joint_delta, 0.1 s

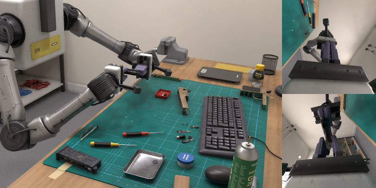R joints 26 22 -19 112 104 -65 41, 464 -58 150, 0 100 0, 0 0 -100, 20. L joints 51 33 -58 103 126 -30 28, 520 -13 149, 9 -100 1, 0 1 100, 1. Torso joints 331. Base. Camera 919 -1139 554, -30 87 -38, 94 34 5

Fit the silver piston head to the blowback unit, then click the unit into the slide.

R501499500499499501500489 L499499501500502494498511
